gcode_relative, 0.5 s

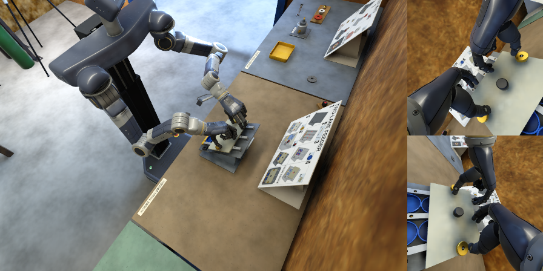R 567 -49 165, 51 -1 -86, 52 80 30, 55, tips 5 8 123, 23 77 125, 7 77 125, -10 40 66, -21 39 59. L 574 57 166, 49 -1 -87, -79 42 -45, 60, tips 26 -3 124, 24 -78 125, 6 -77 125, -10 -40 66, -21 -39 60. Base. Camera 811 -484 1008, -35 41 -84, 84 53 -10

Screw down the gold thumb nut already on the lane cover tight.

T1 G91 G1 X-18.1 Y-31.4 Z-11.2 A0.0 B0.0 C0.0 S58.6
T1 M100 (thumb) 7.6 5.4 0.5
T2 G91 G1 X-30.4 Y13.8 Z-17.7 A0.0 B0.0 C0.0 S47.8
T2 M100 (thumb) -11.6 -10.6 -1.7
M100 (base) 0.3 0.5 0.0
